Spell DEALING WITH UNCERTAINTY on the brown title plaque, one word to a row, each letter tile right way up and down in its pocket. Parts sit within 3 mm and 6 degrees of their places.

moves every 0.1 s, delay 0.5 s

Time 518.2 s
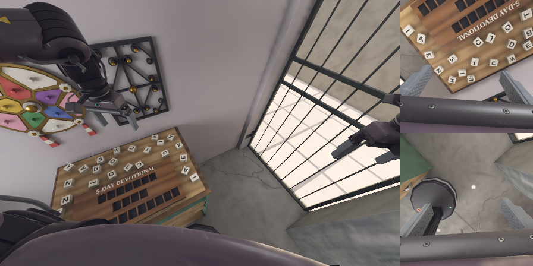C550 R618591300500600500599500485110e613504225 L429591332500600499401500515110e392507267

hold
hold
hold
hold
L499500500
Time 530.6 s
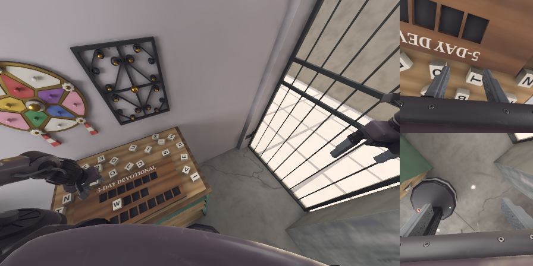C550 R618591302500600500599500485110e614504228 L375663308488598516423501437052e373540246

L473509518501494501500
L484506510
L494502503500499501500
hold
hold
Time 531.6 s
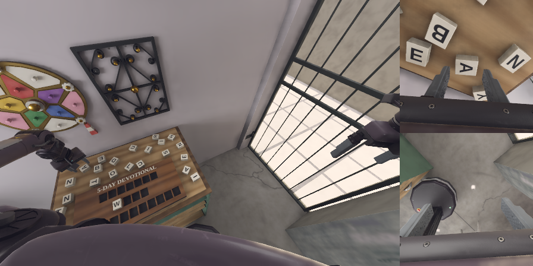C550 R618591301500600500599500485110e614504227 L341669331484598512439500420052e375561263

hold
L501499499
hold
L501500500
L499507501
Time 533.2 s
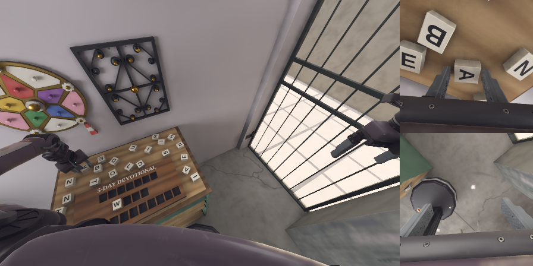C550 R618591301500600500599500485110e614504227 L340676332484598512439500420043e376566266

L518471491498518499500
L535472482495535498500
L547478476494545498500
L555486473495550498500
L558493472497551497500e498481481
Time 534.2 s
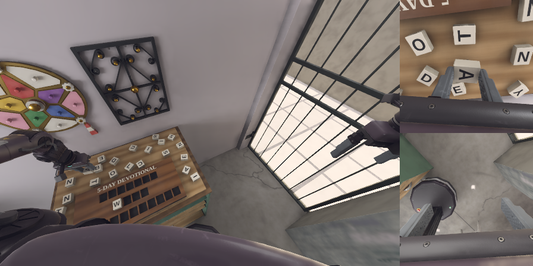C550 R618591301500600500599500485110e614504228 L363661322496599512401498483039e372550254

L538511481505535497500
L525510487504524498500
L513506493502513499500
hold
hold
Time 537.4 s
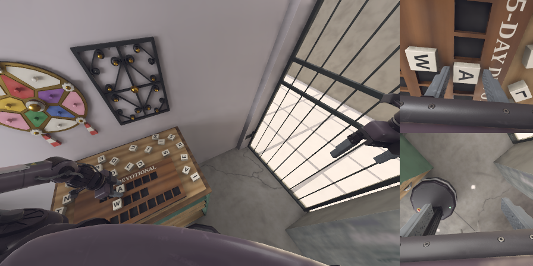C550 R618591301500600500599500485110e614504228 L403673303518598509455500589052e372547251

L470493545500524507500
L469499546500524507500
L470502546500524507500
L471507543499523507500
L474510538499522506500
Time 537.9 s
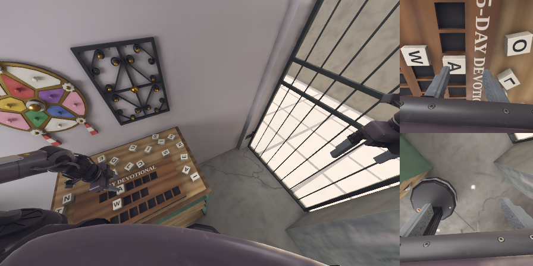C550 R618591302500600500599500485110e614504228 L399665310515599508467498594052e372546251

L481511528499518505500
L488511518499512504500
L494507508499506503500
hold
hold
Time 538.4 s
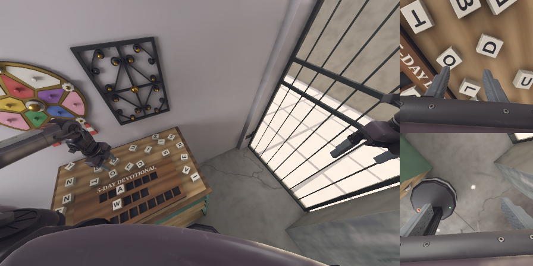C550 R618591301500600500599500485110e614504227 L382665334505600502513497599052e376563266

hold
L500508499501500500500
L501517500
L501516499
L501510499501500500477
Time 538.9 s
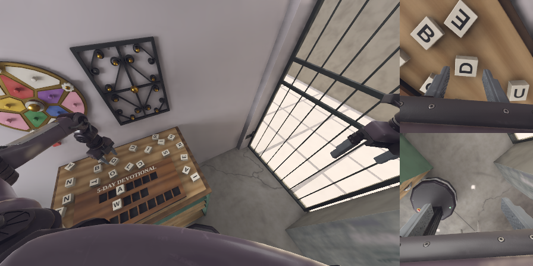C550 R618591301500600500599500485110e614504227 L376670343500600499532501595052e381571276

L500505499
hold
hold
hold
hold
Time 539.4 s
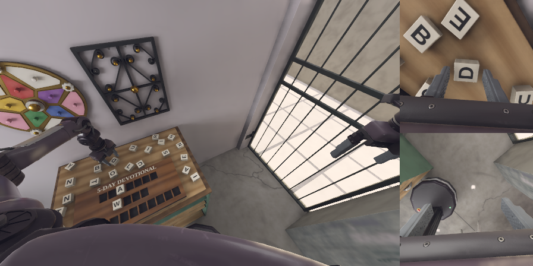C550 R618591301500600500599500485110e614504227 L376675343500600500532500595052e383573277

L501497499
L501487499
L501477497500502500500
L502473489500517500500
L504474479500535500500
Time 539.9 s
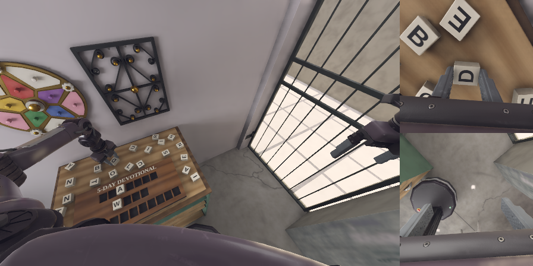C550 R618591301500600500599500485110e614504227 L376677344500600501532499595039e383574277

L505479469500544500500
L506485463500548500500
L507491461500549500500
L508494461500549500500
L507497460500549500500
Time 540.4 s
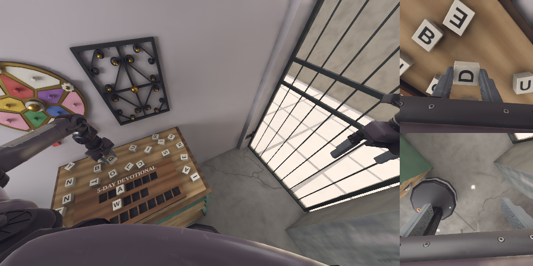C550 R618591301500600500599500485110e614504227 L377667341500600501549499587039e380569273

L507500459500549500500
L507502460500550500500e498482479
L507504461500549500500
L507506463500547500500
L506509465499544500500
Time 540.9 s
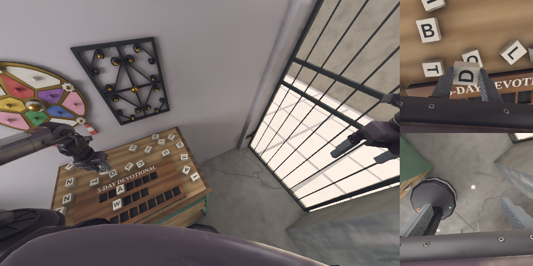C550 R618591301500600500599500485110e614504227 L381661321500600501599500513039e373555259

L504509475500535500500
L503508484500524500500
L502505491500512500500
L500502497500504500500
hold
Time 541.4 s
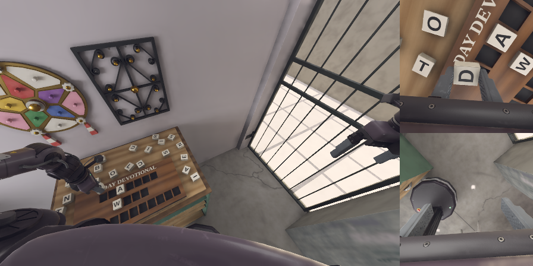C550 R618591302500600500599500485110e614504228 L384664300500600500570500429039e372543248

L500499499
hold
hold
L501500499
L502502499
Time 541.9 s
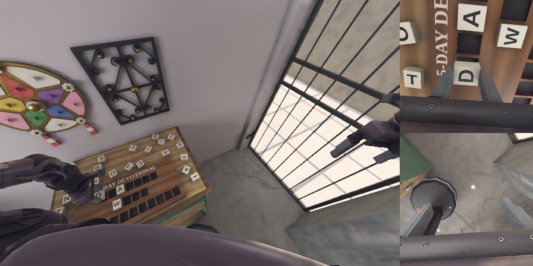C550 R618591302500600500599500485110e614504228 L385667294500600500545500411039e373540247

L502506499
L501508499
L500508499
L500507499
L500506499
L500506499
hold
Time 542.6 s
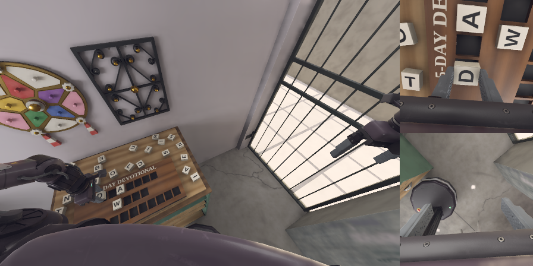C550 R618591302500600500599500485110e614504228 L386669294500600500545500411039e373541247

hold
hold
L501500499500500500510
L501500499500500500507
hold
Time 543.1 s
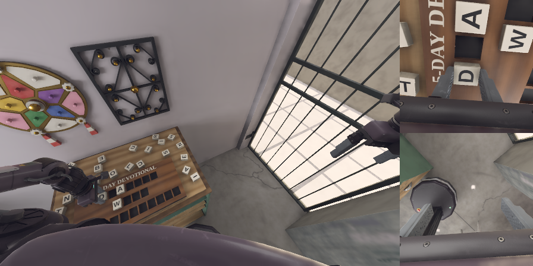C550 R618591302500600500599500485110e614504228 L386673294500600500545500411039e372544249

hold
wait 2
L500495499
L500487499
L492481497500491500500
L477479491500476500500
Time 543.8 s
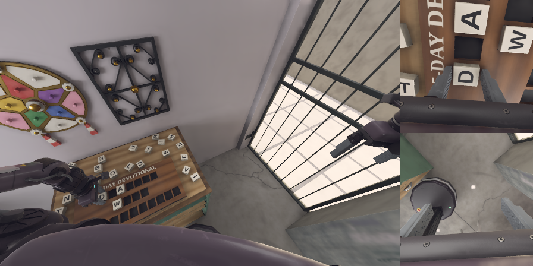C550 R618591302500600500599500485110e614504228 L386673294500600500545500411046e372544250

L463482486500465500500e503484481
L454489483500460500500
L450496482500457500500
L449500481500457500500
L451505482501458500500
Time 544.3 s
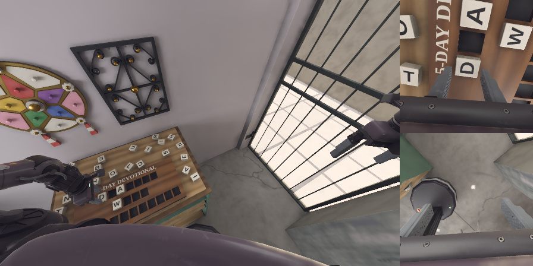C550 R618591301500600500599500485110e614504228 L383667293500600500554500416046e373541247

L453509483500460501500
L462511486500466500500
L474511490500474500500
L485508493500484501500
L495503497
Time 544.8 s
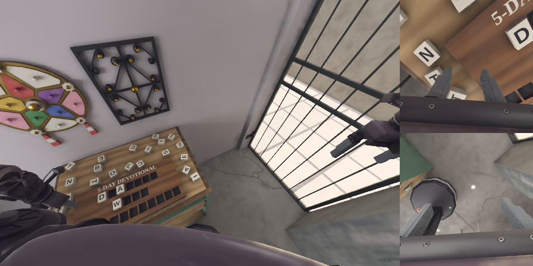C550 R618591302500600500599500485110e614504228 L357664284500600500598500479046e374535240

Le499504498
hold
hold
L501500498500500500500
L501504499
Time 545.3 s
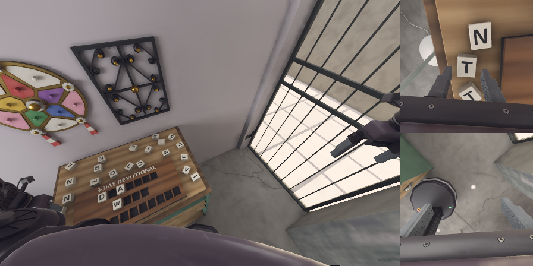C550 R618591302500600500599500485110e615504228 L341669278500600500596500529046e373540242

L502513499500499500500
L502517498
L501513499
L500507499500500500477
hold
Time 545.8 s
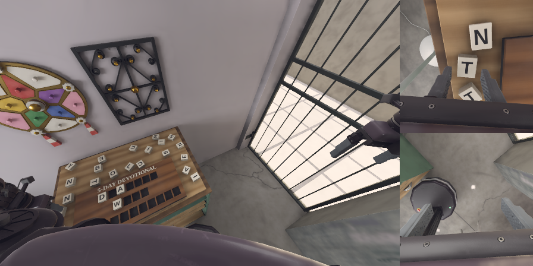C550 R618591302500600500599500485110e614504228 L341670278500600500596500528046e373541242

hold
hold
hold
hold
L501493499
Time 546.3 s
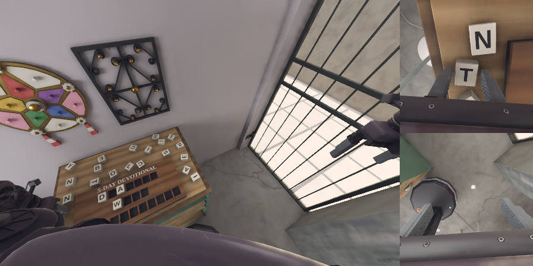C550 R618591302500600500599500485110e615504228 L342677278500600500596500529046e372545245

L501482499
L511475500
L531475503500499500500
L547479506500498500500
L555485508500497500500e503491485
L559490509
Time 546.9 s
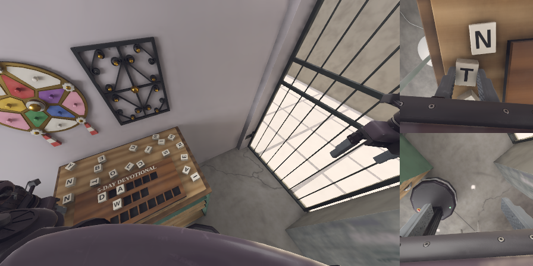C550 R618591302500600500599500485110e615504228 L342676278500600500596500529033e372544245

L561492509500498499500
L561494508500497499500
L561496508501497500500
L560497508500498500500
L561498508500498500500e495519517
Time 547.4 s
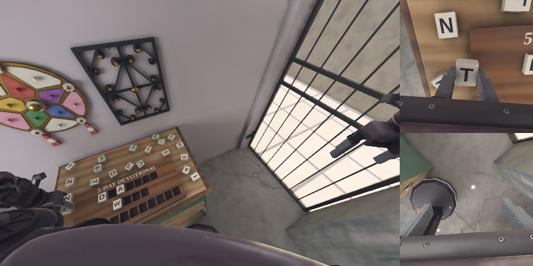C550 R618591302500600500599500485110e614504228 L360664281500600500595500532033e374536236

L561499509500497500500e495526524
L560500509
L560501509500498499500
L561502508500497499500
L560503508500497500500
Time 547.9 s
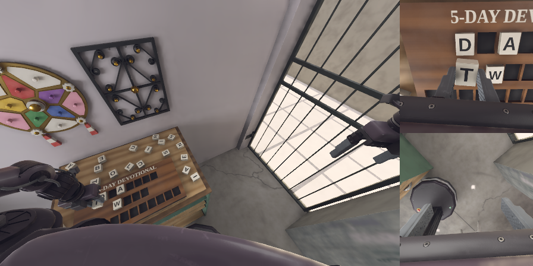C550 R618591302500600500599500485110e614504228 L393662286500600500593500536033e373538238

L560504508500498500500
L559506508500498500500
L556507508500497500500
L548508506e536529545
L536508504500498500500e530515536
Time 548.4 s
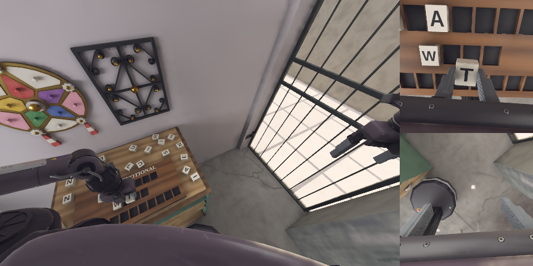C550 R618591302500600500599500485110e614504228 L427662291500600500591500540033e373554257

L521505502e519506522
hold
L500500499
hold
hold
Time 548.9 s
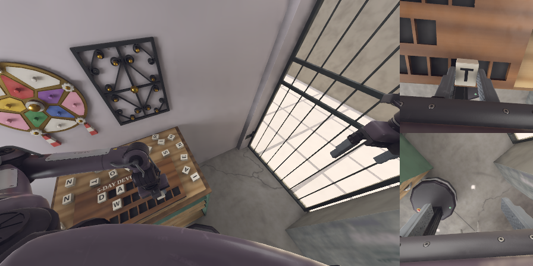C550 R618591301500600500599500485110e614504227 L457666296500600500590500544033e388576284

hold
L500506499
L499511498
L499510498500500499500
L499508499
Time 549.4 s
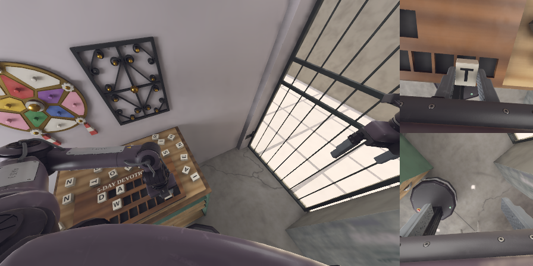C550 R618591301500600500599500485110e614504227 L463667297500600500589500545033e393578290

L499507499
L500506499
L500504499
hold
hold
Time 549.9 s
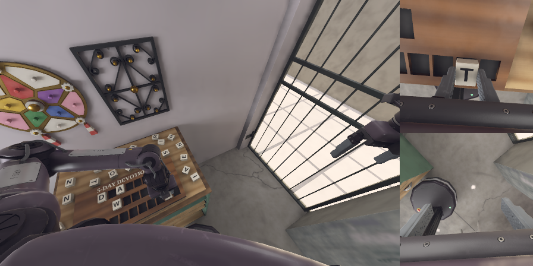C550 R618591301500600500599500485110e614504227 L463670297500600500589500545033e392579289

L499500499500500500519
hold
hold
hold
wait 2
L500496499
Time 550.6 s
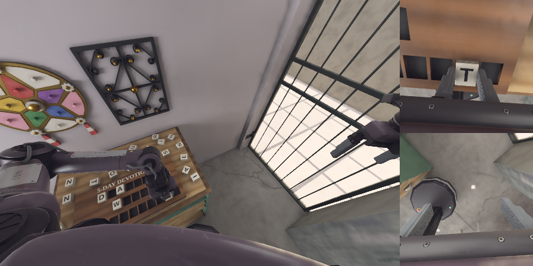C550 R618591301500600500599500485110e614504227 L463673297500600500589500545033e393580289

L500488499
L508481506500499500500
L523477516500498500500e522492527
L536481526500497500500e538483542
L544490533500496501500e549476547
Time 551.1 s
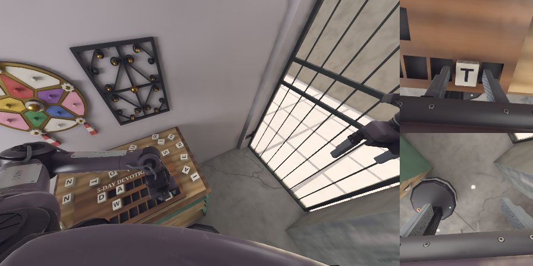C550 R618591301500600500599500485110e614504227 L463673297500600499589500545052e393580289

L547499535500496501500e555478541
L545506534501496500500e553486530
L536510526501496500500e541499517
L524512517e529507508
L513511509500499499500e516507503
